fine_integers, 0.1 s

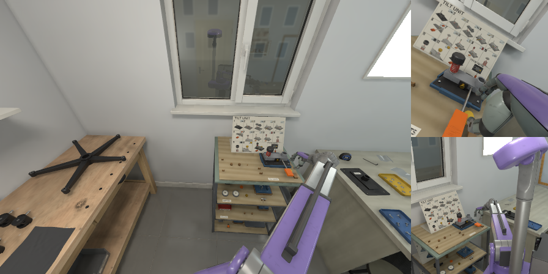R 524 -566 117, 18 13 -97, 93 -35 13, 49, tips 15 16 122, 24 79 123, 6 79 122, -9 31 79, -18 32 70. Base. Camera 40 149 798, 79 -18 -59, -23 -97 0
52444,-56636,11662,-25533,-17881,-3588,4878,1514,1557,12206,2385,7936,12291,585,7933,12236,-887,3140,7860,-1793,3221,6989,0,0,0

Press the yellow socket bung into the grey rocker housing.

53240,-57611,8367,-24629,-18841,-3877,4892,1498,1537,12205,2389,7951,12294,585,7928,12240,-916,3146,7779,-1740,3244,7053,0,6,0
